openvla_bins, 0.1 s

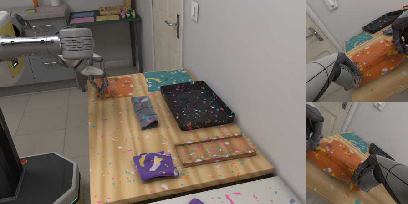R -265 -59 1324, 7 86 51, 97 -17 15, 0, tips 18 48 132, 26 59 135, 7 58 134, -11 55 132. L -305 -147 1478, 10 92 37, -97 17 -16, 0, tips 18 -47 132, 25 -61 136, 6 -59 134, -11 -56 131. Base. Camera 1427, -4 -87 -49

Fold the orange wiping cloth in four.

131 119 124 128 128 128 0 128 129 128 128 128 128 128 128 128 128 127 128 131 119 124 128 128 128 0 128 128 128 128 128 128 128 128 128 128 128 128 128 128 128
